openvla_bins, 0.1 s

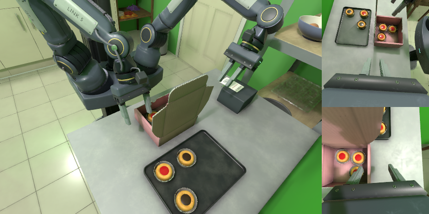R -74 27 558, 17 88 45, -75 41 -52, 75. L 230 -94 604, -49 79 37, -59 -61 52, 24. Base. Camera 524, 7 -69 -72

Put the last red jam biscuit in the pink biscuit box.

122 139 117 132 113 119 175 128 128 128 128 128 128 57 128 128 128
